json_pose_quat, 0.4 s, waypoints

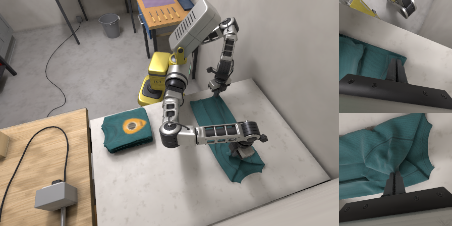R 376 -456 54, -1 0 -100, 49 -87 0, 3. L 283 -106 37, 0 1 -100, 82 57 0, 2. Base. Camera 165 -817 856, -13 55 -83, 98 18 -3
{"right": {"position": [0.376, -0.456, 0.054], "rotation": [0.002, -0.967, -0.256, 0.003], "gripper": 0.003}, "left": {"position": [0.283, -0.106, 0.037], "rotation": [0.004, -0.464, -0.886, -0.003], "gripper": 0.002}, "base": [0.000, 0.000, 0.000]}

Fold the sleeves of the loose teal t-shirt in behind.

{"right": {"position": [0.370, -0.462, 0.049], "rotation": [0.001, -0.966, -0.258, -0.003], "gripper": 0.004}, "left": {"position": [0.281, -0.095, 0.035], "rotation": [0.003, -0.498, -0.867, -0.004], "gripper": 0.003}}
